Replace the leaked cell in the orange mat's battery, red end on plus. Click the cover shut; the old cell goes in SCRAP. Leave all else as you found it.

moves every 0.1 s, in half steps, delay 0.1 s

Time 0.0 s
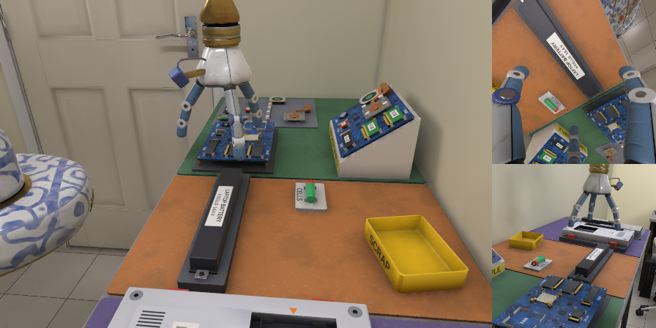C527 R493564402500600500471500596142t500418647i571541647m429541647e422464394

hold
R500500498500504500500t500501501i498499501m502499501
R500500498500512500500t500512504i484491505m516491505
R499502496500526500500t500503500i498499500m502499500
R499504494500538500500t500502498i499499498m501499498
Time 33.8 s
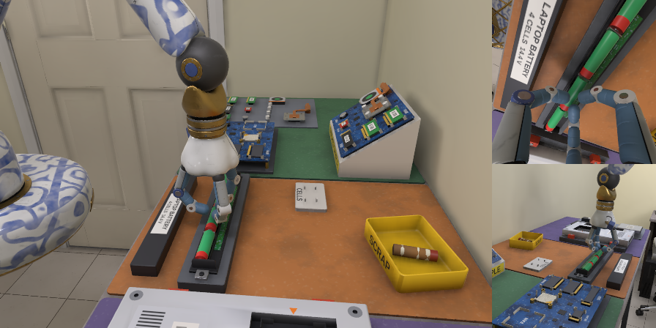C527 R487593384500600500599500488014t500485633i513507633m488507633e434471400

Rt500502500i499500500m501500500
Rt500505497i492496495m508496495
R500502500t500502500i499499500m501500500
R500508500t500504498i494496496m506496496
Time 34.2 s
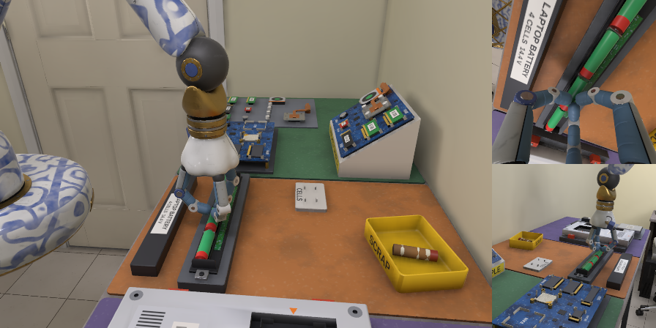C527 R487593384500600500599500488003t500489631i508505631m492505631e434471400

R500518500t500499502i502501502m498501502
R500522500t500499501
R500522500m497502502
Ri503502502m497502502
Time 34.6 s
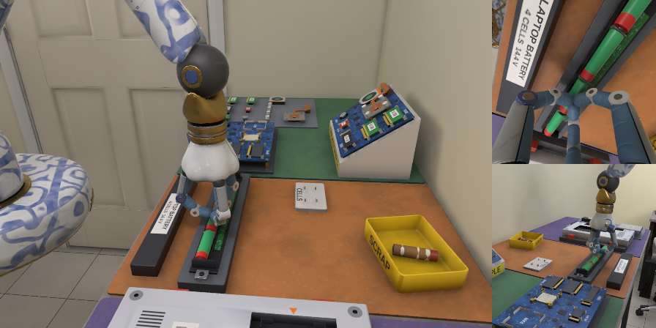C527 R487595384500600500599500488001t500490631i507504630m493504630e436472400

R500518500t500498503i503502504m497503504
Rt500499501i500500501m500500501
Rt500503499i495497498m505497498
R500516500t500504498i493496496m507496496
R498508500t500498500i499500499m501500499
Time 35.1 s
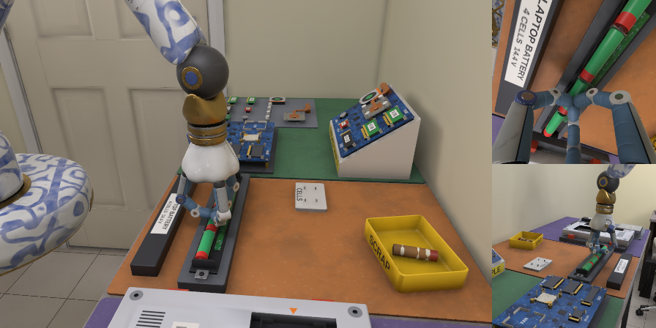C527 R488595384501600500599499488001t500491629i507504629m493503629e436473400

R498496500t500486503i511507503m489508503
R498476500t500478504i519512504m481513504
R500458500t500481503i520511504m481512504
R500460500i513507501
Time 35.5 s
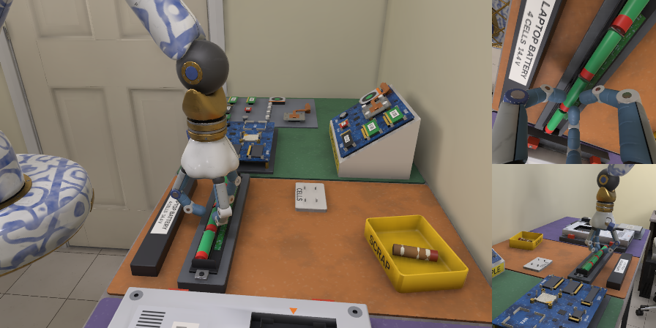C527 R487592384500600500599500488029t500475632i519511632m482511632e435472400

R500472500
Ri502501500
hold
hold
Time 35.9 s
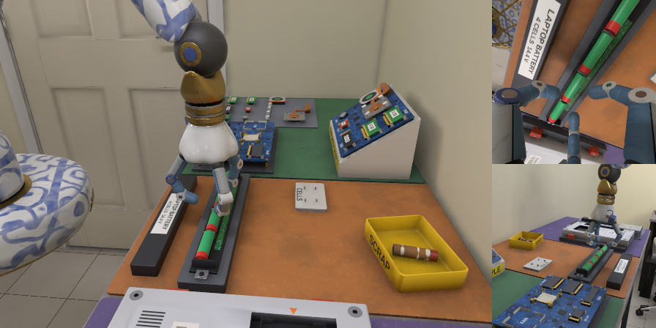C527 R487588384500600500599500488047t500468633i528516632m473516633e431469399

Rt500498502i501501502m498501502
Rt500488509i511506509m489506509
Rt500470515i526515515m473516515
Rt500458512i535521513m464521512
Rt500466505i532519505m468518505
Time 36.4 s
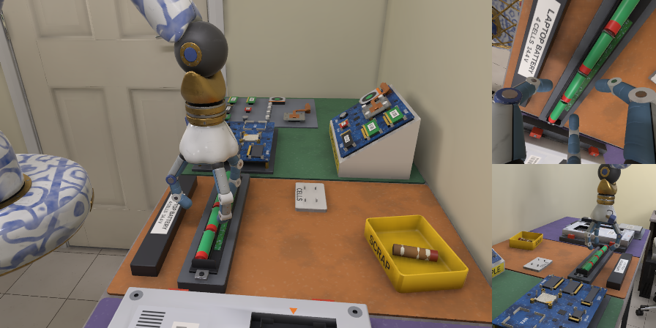C527 R487588384500600500599500488087t500448646i545525645m456526646e431469399

Rt500477499i520512499m480511499
Rt500490498
hold
hold
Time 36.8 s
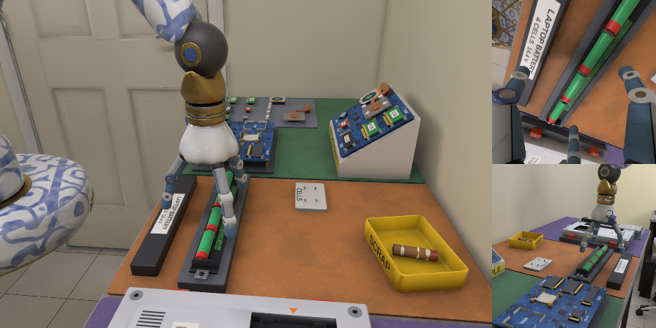C527 R487588384500600500599500488142t500419647i571541647m430540647e431469399

Rt500505500i498499501m502499501
R496498503t500513503i486492505m513493505
R493498505t500505500i496497500m504498500
R489500506t500502499
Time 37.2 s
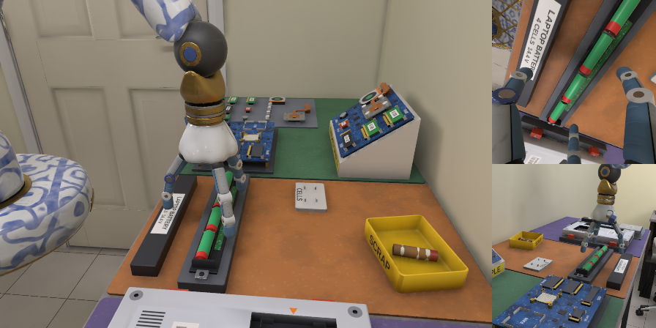C527 R487588384500600500599500488133t500426648i565538649m435537649e431469399

R487500508t500499498i503501497
R483500510t500501499i500500498m500500498
R478500513t500503500i497499499m502499499
R474500516500498500500t500504500i496498500m505497499
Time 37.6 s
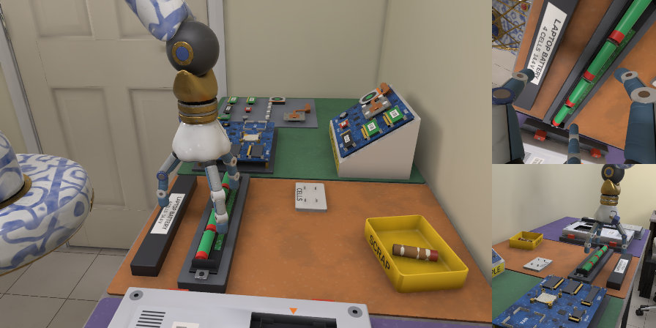C527 R484588386500600500599500488132t500427647i565537647m435537647e428468400

R472498516t500504500i496498500
R470498518i496498500m504498500
R466500519t500502500i496498500m504497500
R466500519t500504500i496498500m505497500
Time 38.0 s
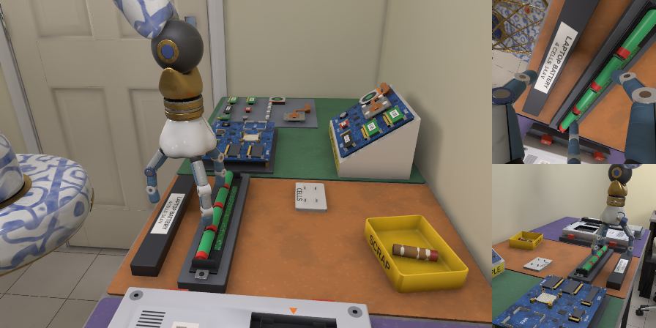C527 R478588390501600500599499489122t500431647i560535647m440535647e424466400

R470500518t500507500i496497500
R474500516t500504500i496497500m505498500
R478500513t500507500i496497500m505497500
R479498511500498500500t500503500i496498500m505497500
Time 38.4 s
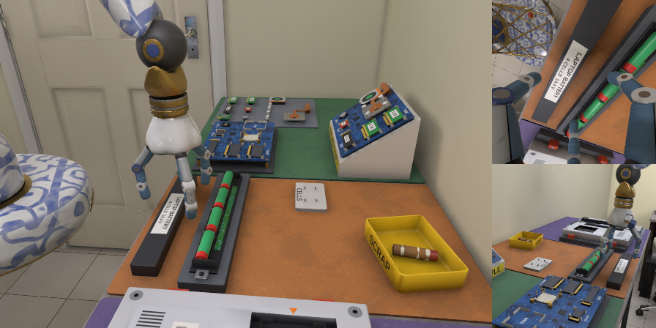C527 R471588393501600500599500489111t500437647i555532647m445532646e419464400

R485500508t500507500i495498500m505497500
R489502508t500507500i494497500m506496500
R495504505t500508500i490494500m510494500
R498504502t500507500i489494500m510494500
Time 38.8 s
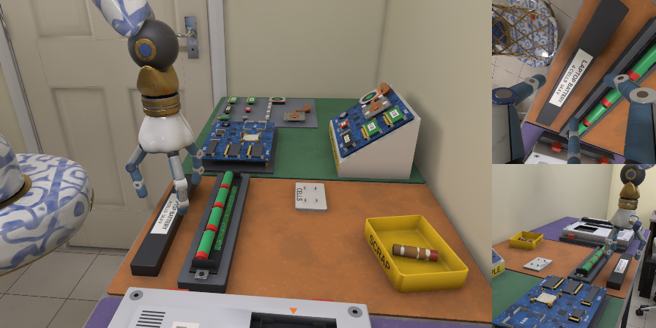C527 R468588395501600500599499490096t500445647i549529647m452528646e417463400

Rt500506500i491495500m505498500
Rt500505500i496497500m504498500
R500500500t500499500i495497500m505497500
Rt500510498i482490496m518489496
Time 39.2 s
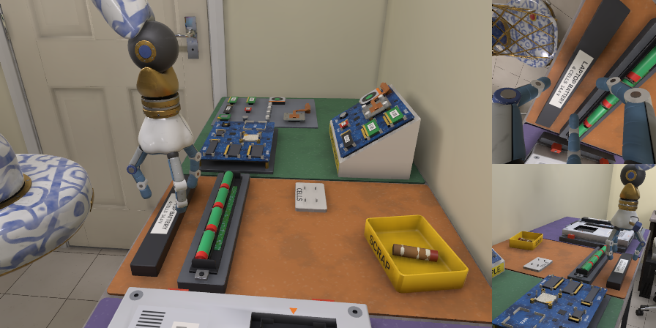C527 R468588395500600500599500490078t500452647i540523647m460524646e417463400

Rt500502500i499500500m501499500
Rt500510499i493496499m507496499
Rt500498501i509505502m491505502
hold
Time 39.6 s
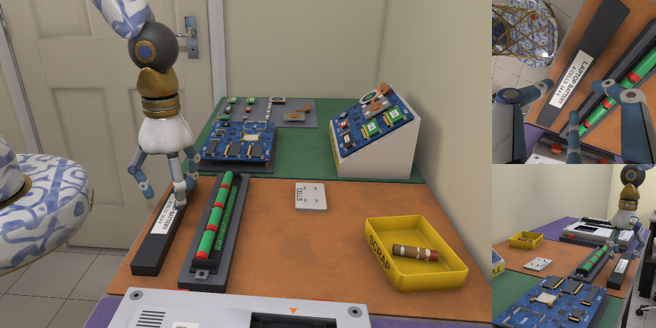C527 R468589395500600500599500490061t500458646i532519646m468518646e417463400

hold
Rm497502500
R500506500
R500516500
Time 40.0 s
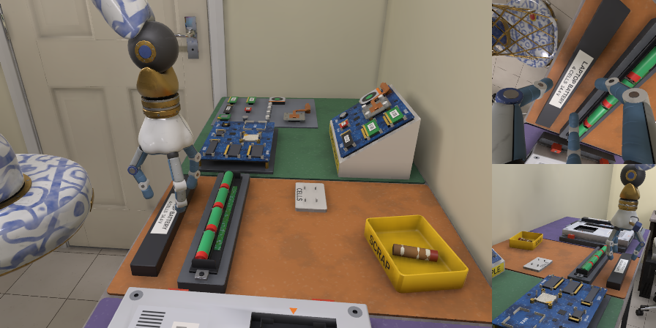C527 R468589395501600500599500490074t500455647i539523647m461522647e417463400

R500530500500500502500
R498544500
R500546500
R500538500
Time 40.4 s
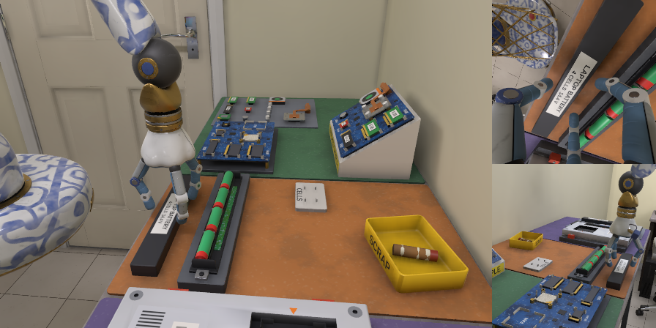C527 R468596395499600500599501490074t500455647i539523647m461523647e423465402

R498524500
hold
hold
hold
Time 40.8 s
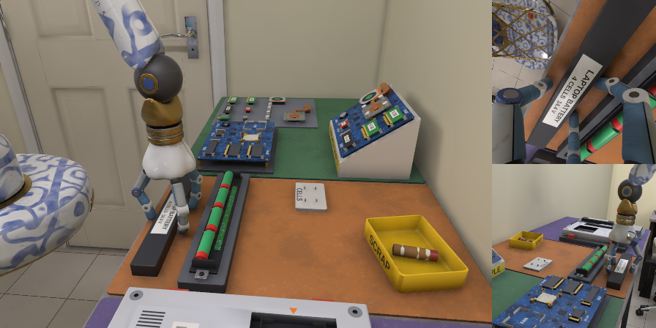C527 R468600395500600500599500490074t500455647i539523647m461523647e427468403

Rt500505500i496497500m504498500
hold
Rt500505500i495497500m504498500
Rt500505499i494497499m506496499
Rt500515496i482490494m518490495
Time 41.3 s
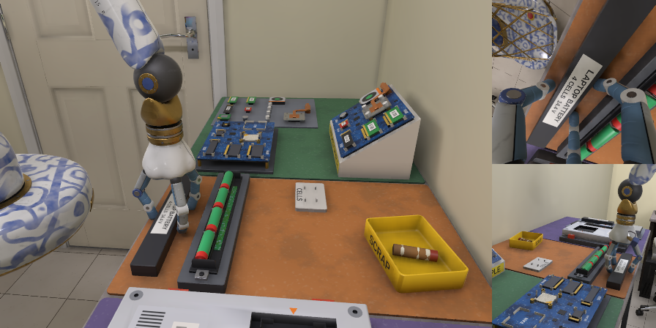C527 R468600395500600500599500490066t500460647i535520647m464521647e427468402

Rt500501500i500500499m501499500
Rt500499501i501500501m498501501
Rt500513497i488491497m511492497
Rt500526491i470482486m529482486
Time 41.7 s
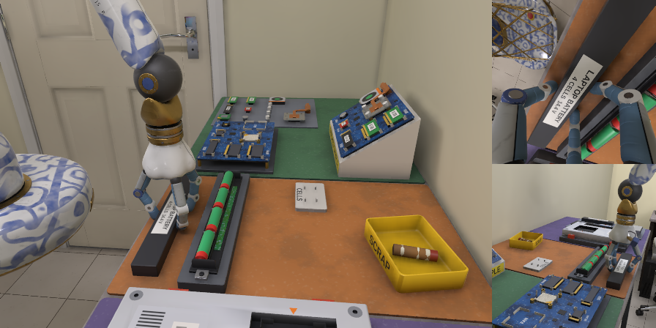C527 R468600395500600500599500490056t500463647i530518646m470518646e427468402

Rt500532486i464479478m536479479
Rt500534483i469478478m531478479
Rt500530487i486481489m514481490
Rt500535482i493478491m508478491
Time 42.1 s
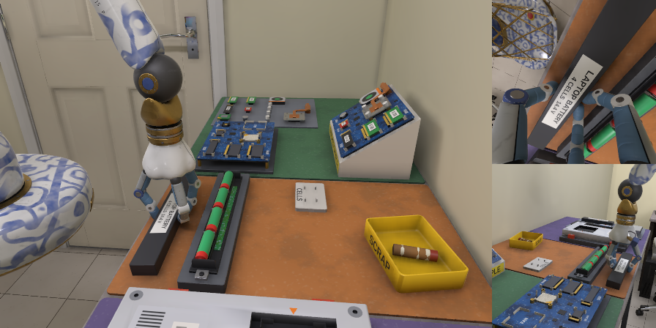C527 R468600395500600500599500490031t500465646i508516639m491515639e427468402

Rt500532485i498478494m503478493
Rt500531486i500478495m501478494
Rt500530487i502478496m498478496
Rt500530487i504478496m497479496
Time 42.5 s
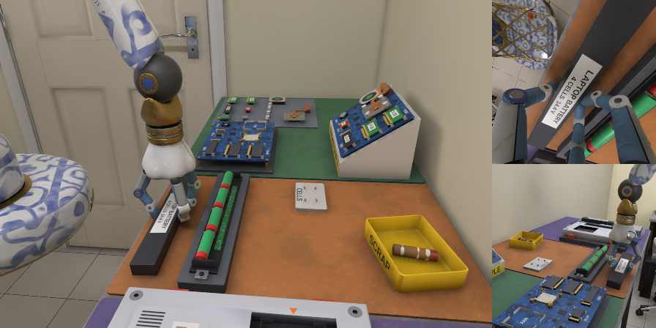C527 R468600395500600500599500490030t500464646i507515639m492515640e427468402

Ri504477496m497478496
Rt500532486m497478495
R500492500t500536483i502476493m499477493
R502478500t500535484i502475494m498476494
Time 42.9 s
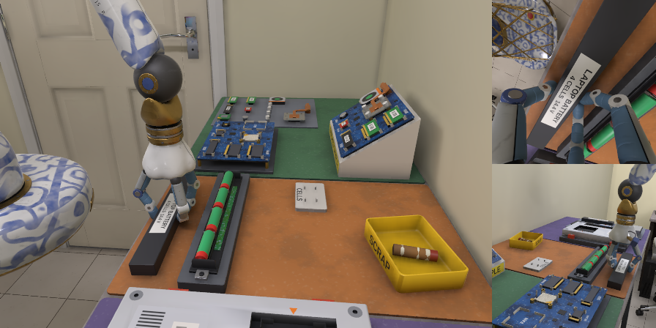C527 R468600395500600500599500490030t500463646i508513640m491513640e427468402

R502458498i504475494m497476494
R504438497t500536483m496476494
R524436497i505475494m495475494
R557452492498502500500t500538482i504475493m496475493
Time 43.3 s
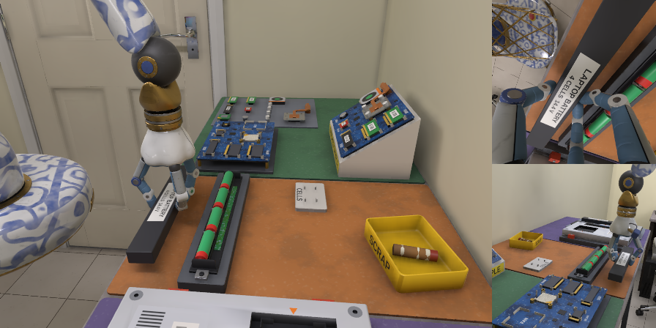C527 R469592395500600500599500490029t500462646i508512640m491512640e420464401

R585476488i503474493m497475493
R595494489500502500500t500540480i502474492m499475492
R583502491i501474492m499474492
R559502492
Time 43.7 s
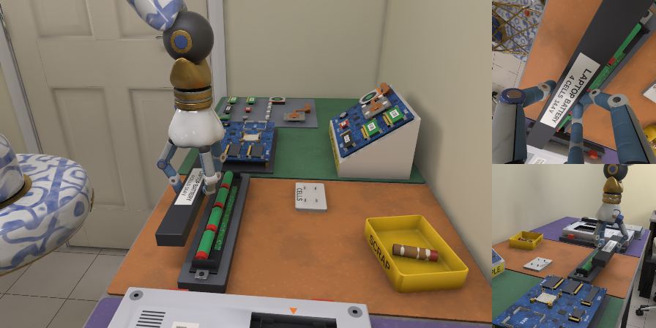C527 R484585393499600500599501489029t500462646i508512640m491512640e426467402

R532502496
R512500498
hold
Ri502474492m498475492
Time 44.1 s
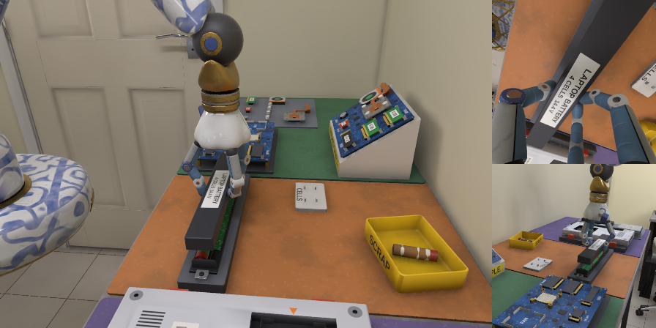C527 R492586392500600500599500488029t500462646i508512640m491512641e432471403

hold
R500500500i503474493m498475493
hold
R502506500
R504518501
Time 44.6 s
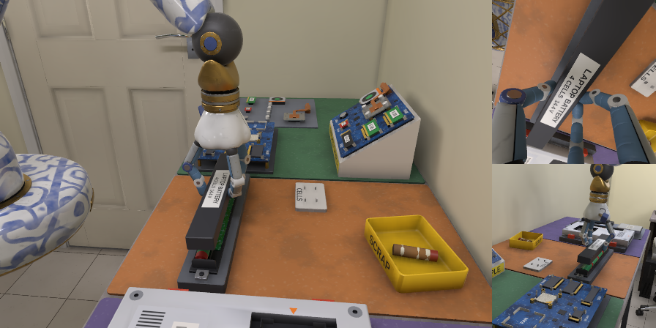C527 R492586392500600500599500489029t500462646i508512640m491512641e432471402

R504526501t500539480i504475493m496475493
R502530502
R500528500
R500528500t500540480i503474493m498475493
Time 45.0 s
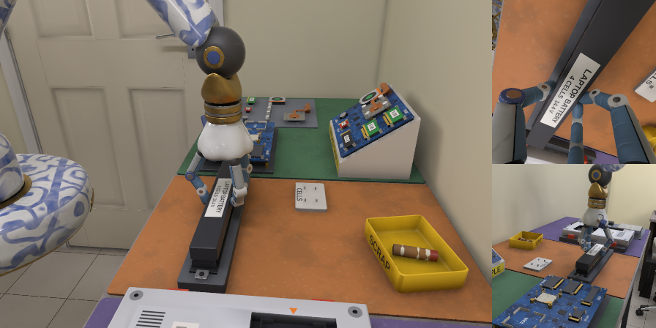C527 R493591392500600500599500489029t500462645i508512640m491512641e435473403

R500524500t500541479i501474492m500474492e515514508
R500524500
R500522500
R500528500t500539482i481481481m520482480
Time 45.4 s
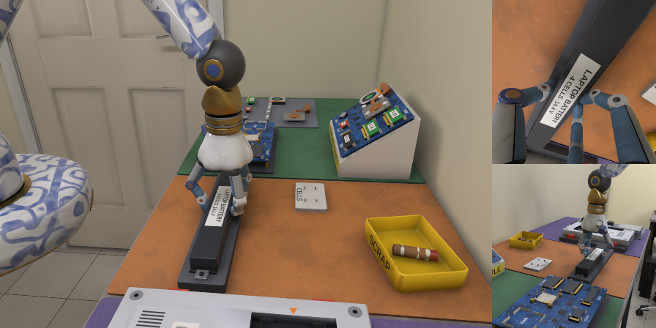C527 R493595392500600500599500489029t500462645i508512640m491512641e438475404

R500530500
hold
Rt500537484i484480484m516481484
hold
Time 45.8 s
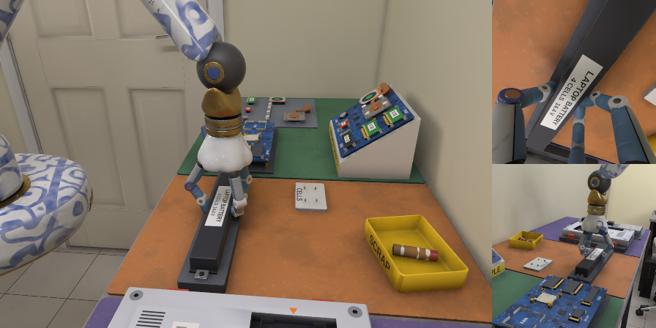C527 R492596392499600500599501489028t500464644i506514638m494514639e439476404

hold
R504514501t500532489i489483490m511483490
R504504501t500526492i495486495m505487495
R504494499t500520495i502490499m498491499
R504486499t500517497i506493501m494493501
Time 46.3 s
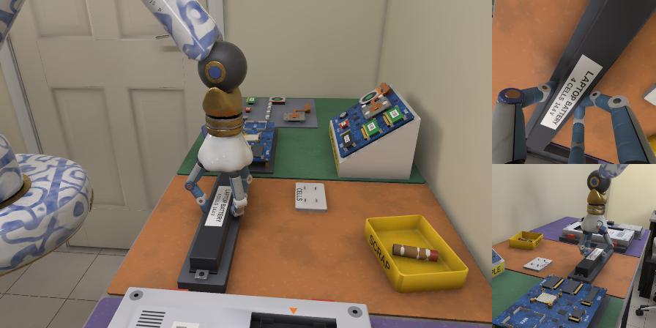C527 R493595392498600500599502489029t500464644i506514639m493514639e438475404

R504486499t500514498i508495502m493495502
Rt500513498i508495502m492496502
Rt500512497i507497501m493497501
Rt500511497i506498501m494498501
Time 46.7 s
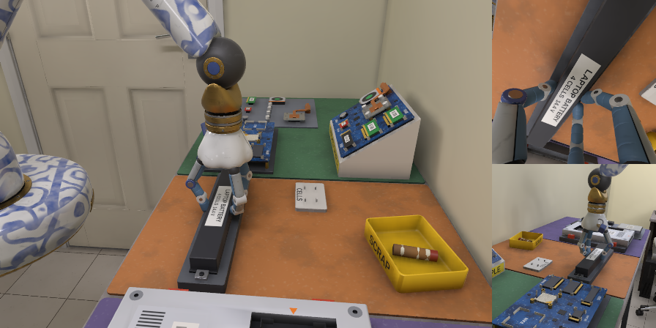C527 R493594392499600500599501489033t500462647i511514641m488514642e437474404

Rt500510497m496499501
Rt500509498i504499501m497500501
hold
Rt500508498i502500501m498500500
Rt500506499m499500500
Rt500502500i500499500m501500500
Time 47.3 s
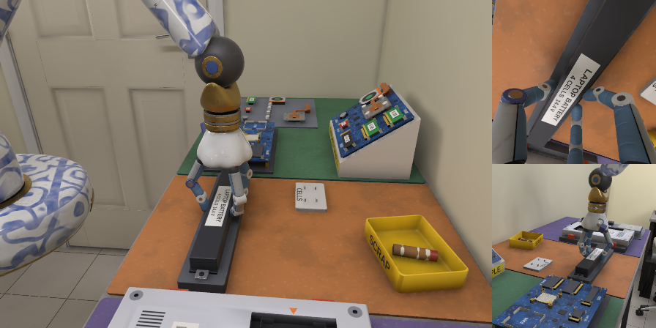C527 R493594392500600500599500489039t500461647i515515642m484515643e437474404

Rt500499500i500500499m501500500
R502498500i501500500m499500500
Rt500499499i502501500m498501500
Rt500499499i503502500m497502500
Rt500495499i508504501m492504501
Rt500493500i515506503m485506503
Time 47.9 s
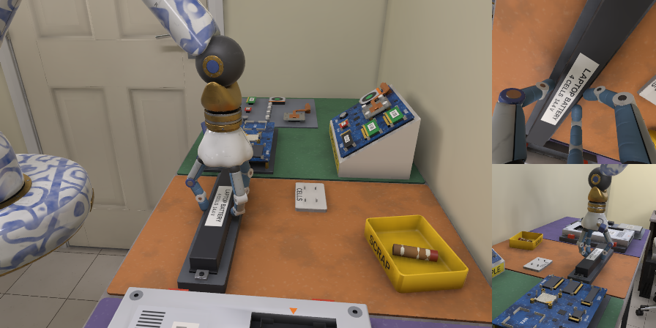C527 R493594392500600500599500489043t500458647i517516642m483516643e437474404

Rt500495500i516505504m484505503
Rt500500501i513503503
R500498500t500503500i508501502m493501501
R500486500t500505500m496500501
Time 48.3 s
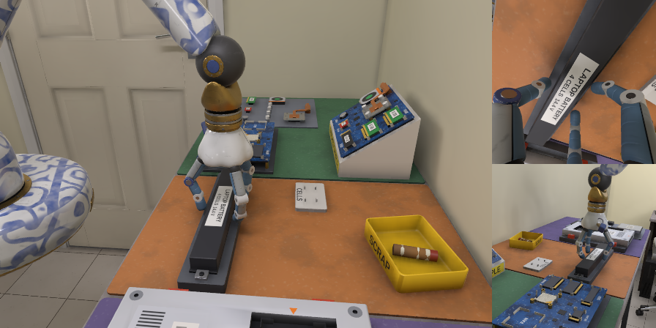C527 R493594392500600500599500489067t500453647i532521646m467521646e437474404

R500472500
R498446498t500502500
R493424495
R481414482
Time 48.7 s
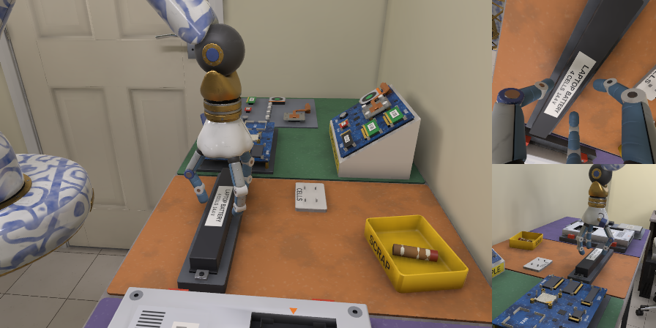C527 R493588392500600500599500489069t500457647i536521647m463521647e433472403

R470412472t500498500i503501500m498501500
R463418467t500492500i508504500m493504500
R463428467498502502500t500491500i509505500m491505500
R472450474t500493500m493504500
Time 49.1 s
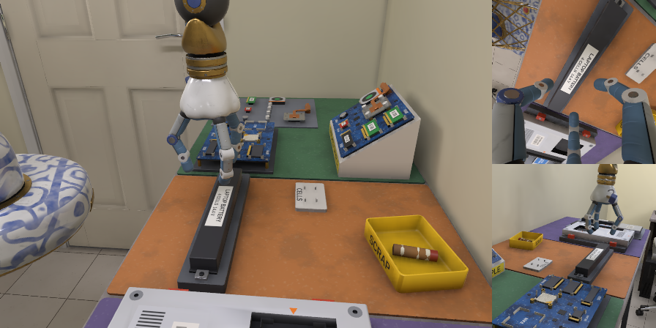C527 R488570387501600500599499489073t500455647i539522647m462522647e420464398

R481468482
R493484491
R497494496
R500500500500500500500
